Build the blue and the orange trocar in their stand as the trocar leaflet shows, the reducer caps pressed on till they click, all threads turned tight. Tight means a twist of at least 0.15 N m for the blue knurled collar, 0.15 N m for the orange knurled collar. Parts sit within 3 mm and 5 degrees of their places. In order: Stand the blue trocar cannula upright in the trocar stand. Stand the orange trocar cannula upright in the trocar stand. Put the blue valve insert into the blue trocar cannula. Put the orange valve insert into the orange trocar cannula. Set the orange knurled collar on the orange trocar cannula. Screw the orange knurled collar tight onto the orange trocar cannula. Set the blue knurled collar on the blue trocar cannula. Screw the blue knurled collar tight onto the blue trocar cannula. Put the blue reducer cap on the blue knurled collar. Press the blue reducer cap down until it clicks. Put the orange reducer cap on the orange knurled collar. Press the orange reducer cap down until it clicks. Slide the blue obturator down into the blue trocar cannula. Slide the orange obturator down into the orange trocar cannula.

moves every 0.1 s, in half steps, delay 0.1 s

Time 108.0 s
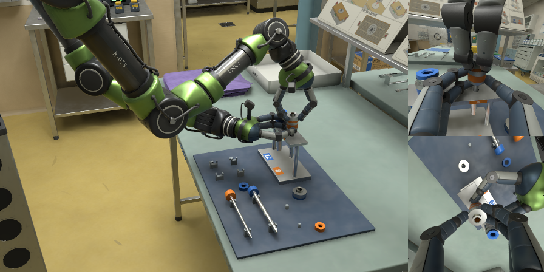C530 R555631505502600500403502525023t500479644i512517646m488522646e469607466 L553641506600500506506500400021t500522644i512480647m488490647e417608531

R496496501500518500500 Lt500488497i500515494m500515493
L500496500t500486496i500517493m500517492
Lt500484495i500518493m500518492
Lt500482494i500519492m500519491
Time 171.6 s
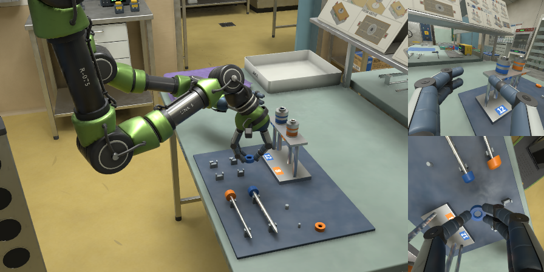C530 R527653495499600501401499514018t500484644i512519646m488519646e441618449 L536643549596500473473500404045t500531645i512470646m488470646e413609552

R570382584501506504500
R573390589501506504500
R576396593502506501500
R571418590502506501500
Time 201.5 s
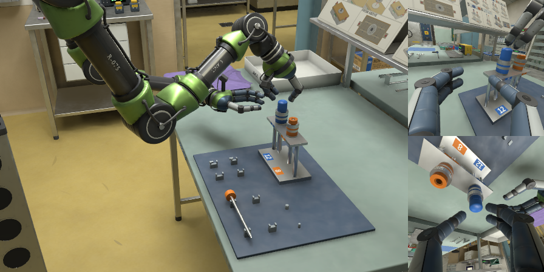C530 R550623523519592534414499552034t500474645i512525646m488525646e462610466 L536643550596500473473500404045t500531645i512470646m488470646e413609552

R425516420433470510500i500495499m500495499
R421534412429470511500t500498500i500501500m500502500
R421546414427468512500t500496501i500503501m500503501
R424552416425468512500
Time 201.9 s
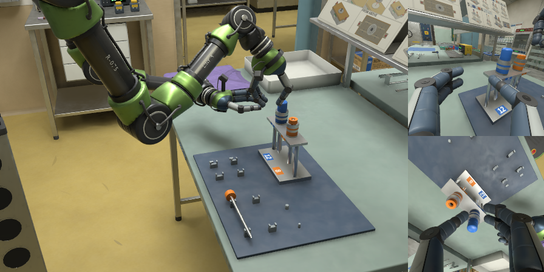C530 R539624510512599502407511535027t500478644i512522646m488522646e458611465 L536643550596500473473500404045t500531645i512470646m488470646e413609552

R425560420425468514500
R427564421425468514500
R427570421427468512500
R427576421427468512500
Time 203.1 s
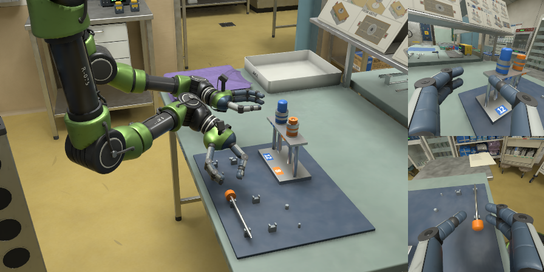C530 R510660475521550416403500476033t500474645i512525647m488525647e434618447 L536643550596500473473500404045t500531645i512470646m488470646e413609552

hold
hold
hold
R500514498
R501530498501498498500
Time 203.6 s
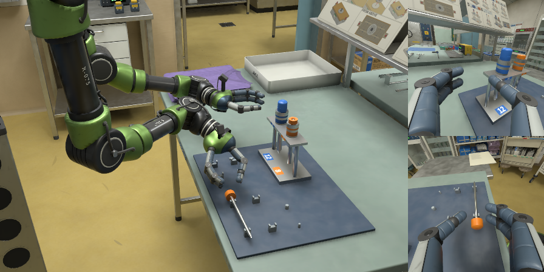C530 R510662475520550416403500476033t500474645i512525647m488525647e434618447 L536643550596500473473500404045t500531645i512470646m488470646e413609552

R501544498
R501546498
R500542498
R500534498t500503500i500496500m500496500
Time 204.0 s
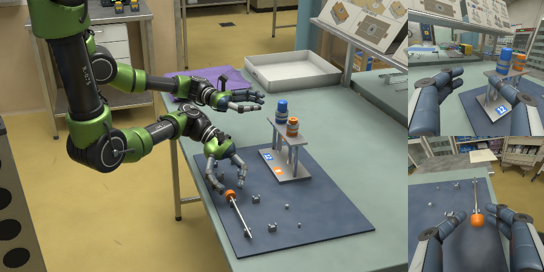C530 R510668475522550416403501475033t500474645i512525647m488525647e434618448 L536643550596500473473500404045t500531645i512470646m488470646e413609552

R498524500t500504500i500495500m500495500
R498514500t500504500i500495500m500495500
R498506500t500504500i500495500m500495500
Rt500504500i500495500m500495500
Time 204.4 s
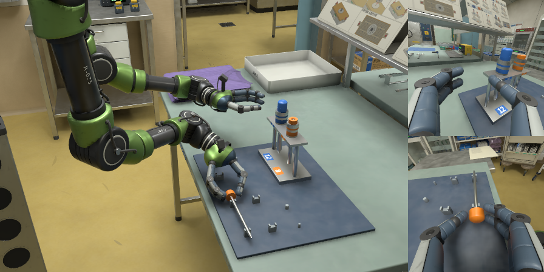C530 R511673475522550416403501475025t500478645i512520647m488520647e435618449 L536643550596500473473500404045t500531645i512470646m488470646e413609552

Rt500504500i500495500m500495500
Rt500503499i500497499m500497499
Rt500512495i500491496m500491496
Rt500519492i500485494m500485494
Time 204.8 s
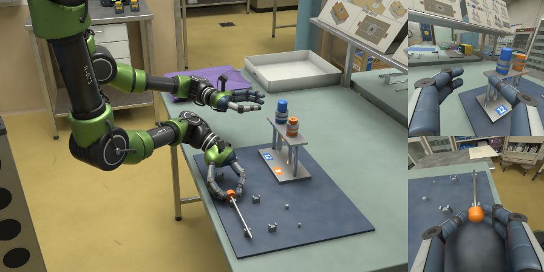C530 R510674475522550416403501475021t500480645i512518647m488518647e435618449 L536643550596500473473500404045t500531645i512470646m488470646e413609552

R500490498t500521490i500483493m500484493
R498470499m500483493
R500446500502500500500
R500428502508502498500t500519492
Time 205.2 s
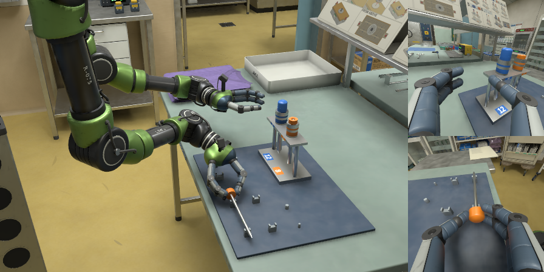C530 R510671475522550416403501475018t500482644i512517646m488517646e435618449 L536643550596500473473500404045t500531645i512470646m488470646e413609552

R512408507520508497500
R526386514535516493500
R543366524548522492500
R553356530557526490500
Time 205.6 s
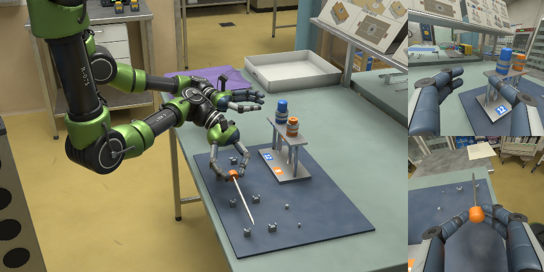C530 R514653477517564425402507483018t500482644i512517646m488517646e435618447 L536643549596500473473500404045t500531645i512470646m488470646e413609552

R560354535561526489500
R562354536563528489500
R567356537565528488500
R567358539567530488500
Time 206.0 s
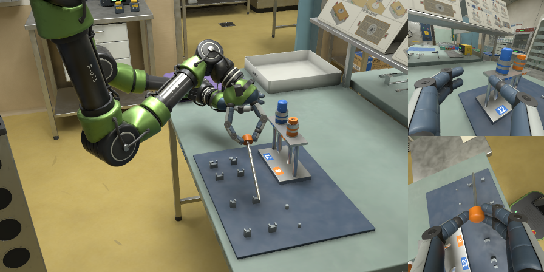C530 R523632483512584447401514500018t500482644i512517646m488517646e441617453 L536643550596500473473500404045t500531645i512470646m488470646e413609552

R570360541567530488500
R572362540569530487500
R572364542567528488500
R574366542567528488500
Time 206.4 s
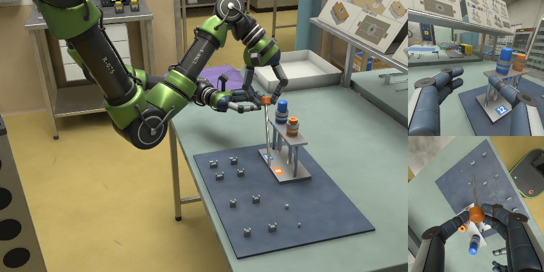C530 R535609491511598482404515524018t500482644i512517646m488517646e456612463 L536643550596500473473500404045t500531645i512470646m488470646e413609552

R575370545567528488500
R577378547565528488500
R570402543559526490500
R558440535551522491500
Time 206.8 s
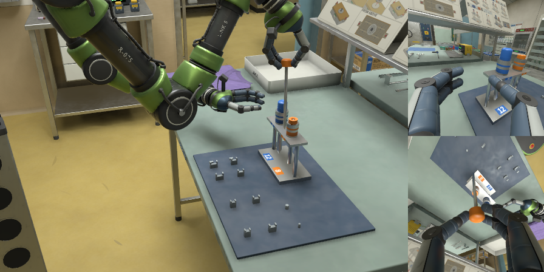C530 R550586501519596522412507546018t500482644i512517646m488517646e477601470 L536643550596500473473500404045t500531645i512470646m488470646e413609552

R536478522537516493500
R517508512522508497500
R505522503
R498528500
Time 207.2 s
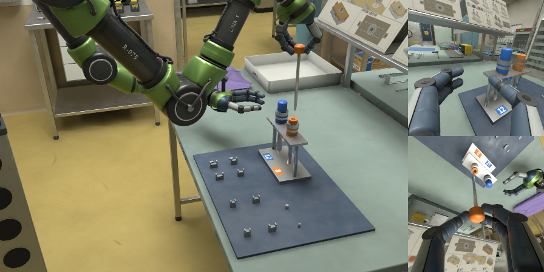C530 R555584505523590536415500553018t500482644i512517646m488517646e480600468 L536643549596500473473500404045t500531645i512470646m488470646e413609552

R498522500
R498512500
hold
hold
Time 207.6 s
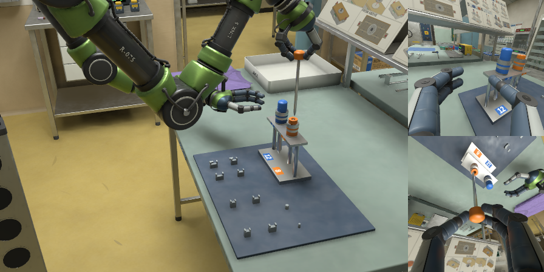C530 R556587505523590536415500553018t500482644i512517646m488517646e477602467 L536643549596500473473500404045t500531645i512470646m488470646e413609552

hold
R496498499
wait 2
R498500499504500499500i500482493
R498504499508500498500
R498506499508502500500
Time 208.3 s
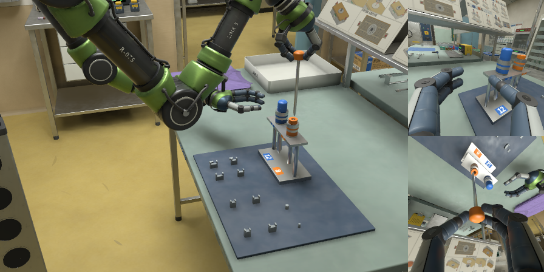C530 R555588505523590537415500553018t500482644i512517646m488517646e477602467 L536643550596500473473500404045t500531645i512470646m488470646e413609552

R496506499508502500500
hold
R496502499504500499500
hold
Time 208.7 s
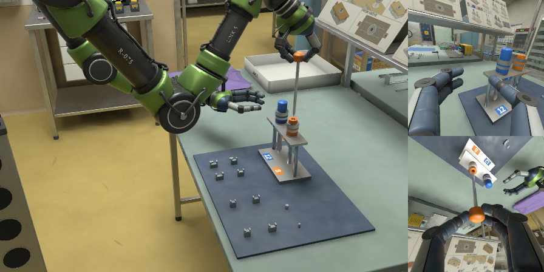C530 R555589505523588541415498553018t500482644i512517646m488517646e476603465 L536643549596500473473500404045t500531645i512470646m488470646e413609552

hold
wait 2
R498500500
R498504500
R498508500
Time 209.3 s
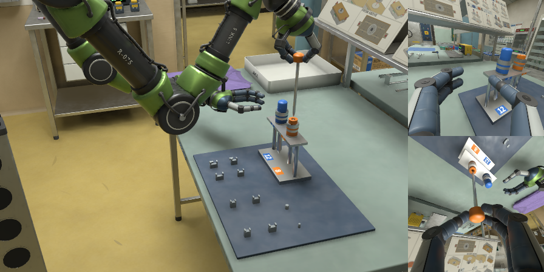C530 R555589505523588541415498553018t500482644i512517646m488517646e475604465 L536643549596500473473500404045t500531645i512470646m488470646e413609552

R498510500
R498510500
R498510499
R498510499
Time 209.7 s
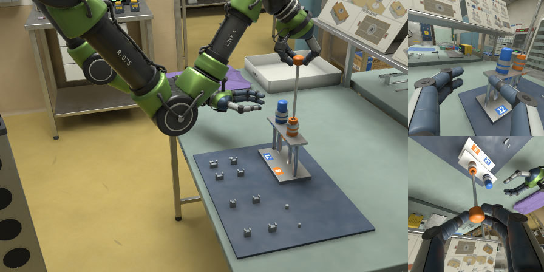C530 R555591505523588541415498553018t500482644i512517646m488517646e475604464 L536643549596500473473500404045t500531645i512470646m488470646e413609552

R498510499
R498510500
R498510500
R496510501
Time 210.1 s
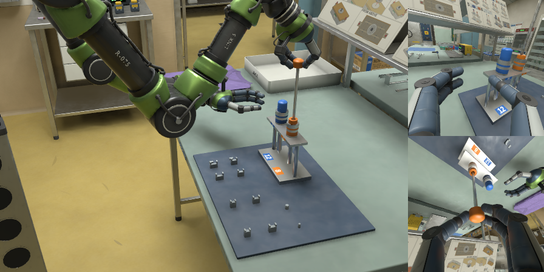C530 R555593505523588541415498553018t500482644i512517646m488517646e473605464 L536643549596500473473500404045t500531645i512470646m488470646e413609552

R496510499
hold
R498502499
hold
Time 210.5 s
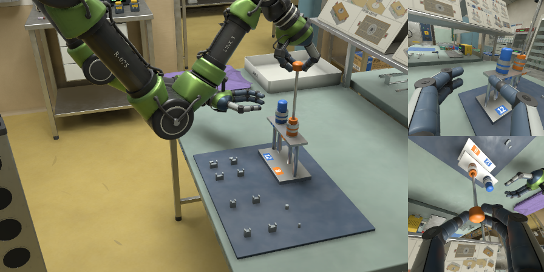C530 R555595505523588541415498553018t500482644i512517646m488517646e472606463 L536643549596500473473500404045t500531645i512470646m488470646e413609552

Rt500518493
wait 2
R498522499498500500500
R498546499
R496574499
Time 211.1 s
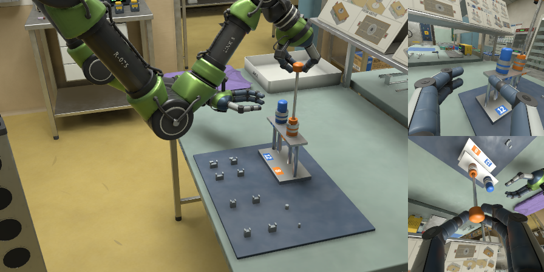C530 R555597505523588541415498553018t500482644i512517646m488517646e472606463 L536643550596500473473500404045t500531645i512470646m488470646e413609552

R496588501
R496594501
R498596499
R498596499
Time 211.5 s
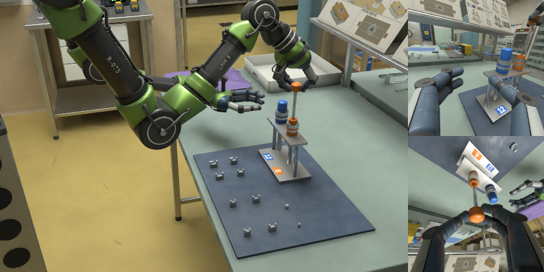C530 R555612505523589541415498553018t500482644i512517646m488517646e465610460 L536643549596500473473500404045t500531645i512470646m488470646e413609552

R498594499
R498582499
R498566499500500500500
R498540499
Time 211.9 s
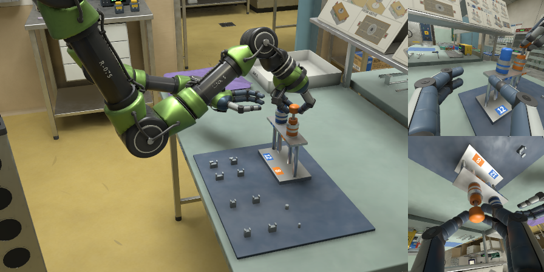C530 R555627505523589541415498553018t500482644i512517646m488517646e458613456 L536643549596500473473500404045t500531645i512470646m488470646e413609552

hold
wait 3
Rt500509497i500491497m500491497
R498500500t500501500i500499500m500499500
Rt500499500i500501500m500501500
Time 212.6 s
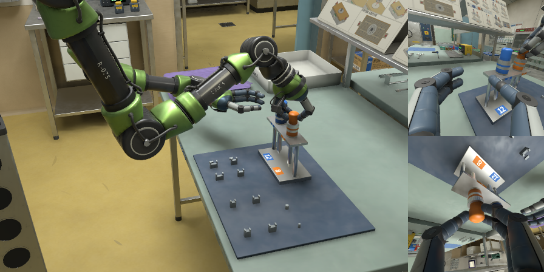C530 R555631505523589540415498553019t500481644i512517646m488517646e456614455 L536643550596500473473500404045t500531645i512470646m488470646e413609552

Rt500498500i500503500m500503500
Rt500497500i500504500m500504500
Rt500494500i500507500m500508500
Rt500494500
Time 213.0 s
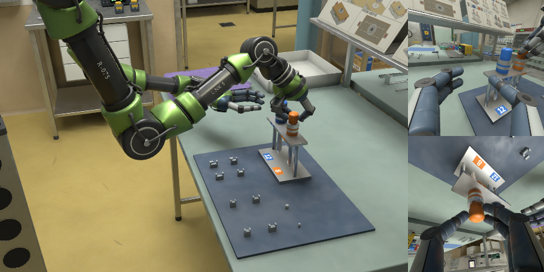C530 R555631505523589540415498553026t500478645i512521647m488521647e456614455 L536643549596500473473500404045t500531645i512470646m488470646e413609552

hold
Rt500498501
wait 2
R496496499
R496492499
R498490499
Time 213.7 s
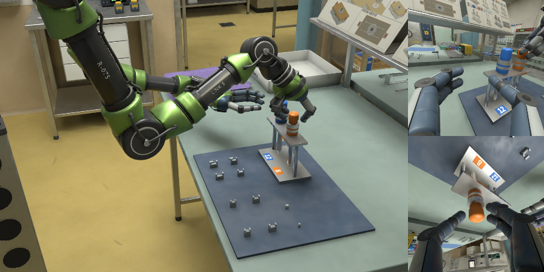C530 R555631505523589540415498553037t500472646i512526647m488527647e456614455 L536643550596500473473500404045t500531645i512470646m488470646e413609552

R498480500
R498468500
R488452495
R471436484
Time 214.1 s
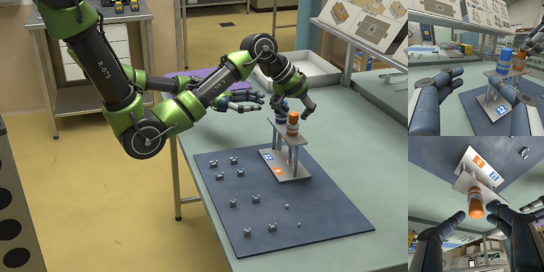C530 R555627505523589540415498553037t500472646i512526647m488527647e458613456 L536643549596500473473500404045t500531645i512470646m488470646e413609552

R442434467
R411444448
R399464442
R411478450
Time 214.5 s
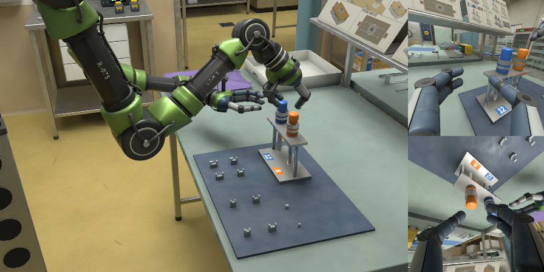C530 R546618499523588541415498553037t500472646i512526647m488527647e451615452 L536643550596500473473500404045t500531645i512470646m488470646e413609552

R439490468
R469496483
R488500495
hold
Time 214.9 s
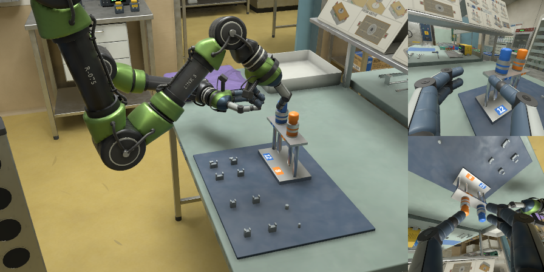C530 R536616493523588541415498553037t500472646i512526647m488527647e446617449 L536643549596500473473500404045t500531645i512470646m488470646e413609552

hold
hold
hold
hold
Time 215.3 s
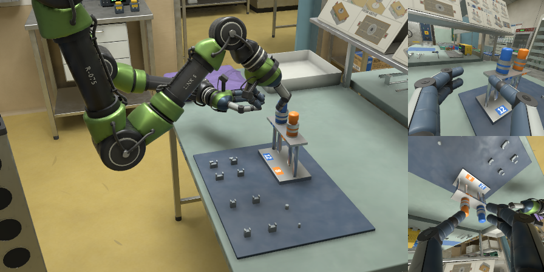C530 R536616493523589540415498553037t500472646i512526647m488527647e446617449 L536643550596500473473500404045t500531645i512470646m488470646e413609552

hold
hold
hold
hold
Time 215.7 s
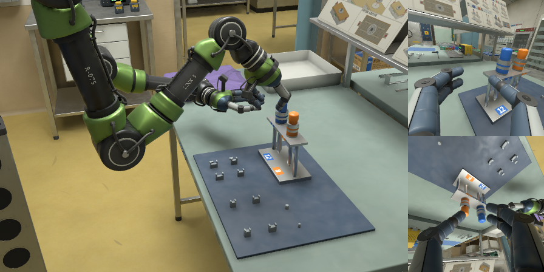C530 R536616493523589540415498553037t500472646i512526647m488527647e446617449 L536643549596500473473500404045t500531645i512470646m488470646e413609552

hold
hold
hold
hold
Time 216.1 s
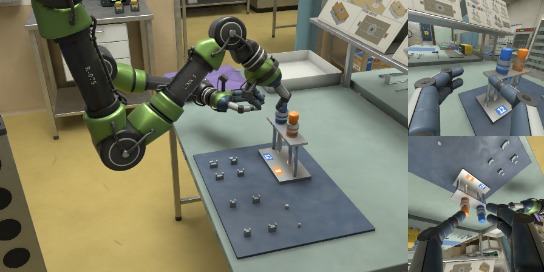C530 R536616493523589540415498553037t500472646i512526647m488527647e446617449 L536643549596500473473500404045t500531645i512470646m488470646e413609552

done
